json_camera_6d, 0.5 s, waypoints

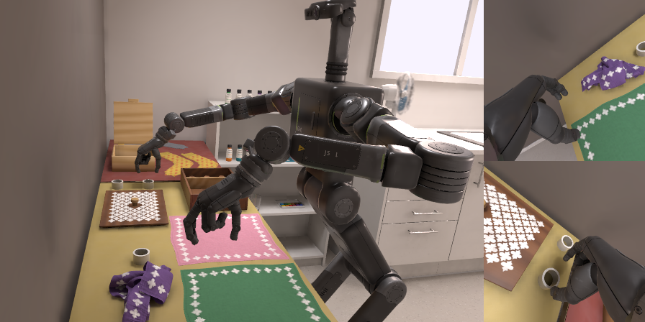R -383 37 1596, -7 96 27, -96 1 -27, 36, tips 15 12 125, 15 81 125, 7 44 74, -10 40 66, -21 39 60. L -57 152 804, -8 96 27, 96 0 27, 67, tips 15 -6 125, 24 -87 126, 7 -88 126, -10 -40 66, -21 -39 59. Base. Camera 587, 7 -96 -28
{"right": {"position": [-0.383, 0.037, 1.596], "rotation": [0.257, 0.283, -0.924, -0.964, 0.005, -0.266], "gripper": 0.036, "thumb": [0.015, 0.012, 0.125], "index": [0.015, 0.081, 0.125], "middle": [0.007, 0.044, 0.074], "ring": [-0.010, 0.040, 0.066], "little": [-0.021, 0.039, 0.060]}, "left": {"position": [-0.057, 0.152, 0.804], "rotation": [-0.255, -0.283, 0.925, 0.964, 0.002, 0.266], "gripper": 0.067, "thumb": [0.015, -0.006, 0.125], "index": [0.024, -0.087, 0.126], "middle": [0.007, -0.088, 0.126], "ring": [-0.010, -0.040, 0.066], "little": [-0.021, -0.039, 0.059]}, "base": [0.000, 0.000, 0.000]}

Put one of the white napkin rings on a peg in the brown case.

{"right": {"position": [-0.385, 0.081, 1.611], "rotation": [0.255, 0.287, -0.923, -0.964, 0.000, -0.266], "gripper": 0.036, "thumb": [0.015, 0.011, 0.124], "index": [0.015, 0.081, 0.125], "middle": [0.007, 0.044, 0.075], "ring": [-0.010, 0.040, 0.067], "little": [-0.021, 0.039, 0.060]}, "left": {"position": [-0.056, 0.152, 0.804], "rotation": [-0.255, -0.283, 0.925, 0.964, 0.002, 0.266], "gripper": 0.067, "thumb": [0.015, -0.006, 0.125], "index": [0.024, -0.088, 0.126], "middle": [0.007, -0.088, 0.126], "ring": [-0.010, -0.040, 0.065], "little": [-0.021, -0.039, 0.059]}, "base": [0.000, 0.000, 0.000]}
